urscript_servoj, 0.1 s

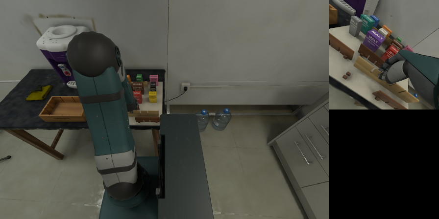R joints 82 23 138 -18 10, 141 -430 841, 11 0 -99, 0 -100 0, 0, tips 15 40 124, 24 54 125, 6 54 125. Torso joints 588. Base. Head -90 52. Camera -60 97 1533, 0 -61 -79, -100 0 0
servoj([1.4314, 0.4024, 2.4044, -0.3189, 0.1741])
rq_move(255)
set_thumb([0.015, 0.040, 0.124])
set_index([0.024, 0.054, 0.125])
set_middle([0.006, 0.054, 0.125])
set_torso([0.588])
set_base([0.000, 0.000, 0.0000])
set_head([-1.5696, 0.9090])

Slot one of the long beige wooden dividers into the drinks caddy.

servoj([1.4309, 0.2840, 2.4048, -0.2005, 0.1744])
set_thumb([0.017, 0.055, 0.118])
set_index([0.022, 0.047, 0.123])
set_middle([0.006, 0.046, 0.121])
set_base([0.000, 0.000, 0.0001])
set_head([-1.5674, 0.9089])
